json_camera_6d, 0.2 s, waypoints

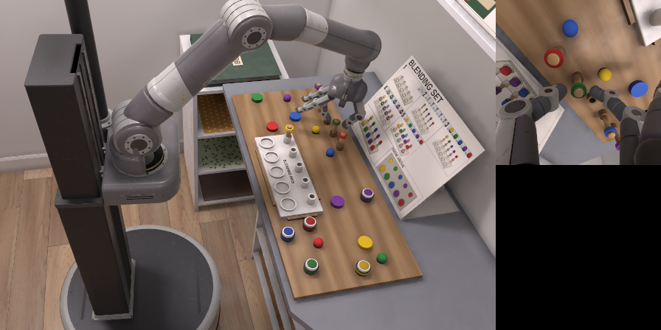R 285 -146 1548, -11 66 74, -91 -36 19, 35, tips 0 -30 175, 30 122 160, 0 28 178, -30 123 159. Base. Camera 1098, 7 -68 -73
{"arm": {"position": [0.285, -0.146, 1.548], "rotation": [-0.393, 0.655, -0.645, -0.913, -0.363, 0.188], "gripper": 0.035, "thumb": [0.000, -0.030, 0.175], "index": [0.030, 0.122, 0.160], "middle": [0.000, 0.028, 0.178], "ring": [-0.030, 0.123, 0.159]}, "base": [0.000, 0.000, 0.000]}

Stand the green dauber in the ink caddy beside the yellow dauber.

{"arm": {"position": [0.285, -0.144, 1.549], "rotation": [-0.393, 0.655, -0.645, -0.913, -0.362, 0.188], "gripper": 0.029, "thumb": [0.000, -0.026, 0.175], "index": [0.030, 0.125, 0.157], "middle": [0.000, 0.024, 0.178], "ring": [-0.030, 0.125, 0.157]}, "base": [0.000, 0.000, 0.000]}
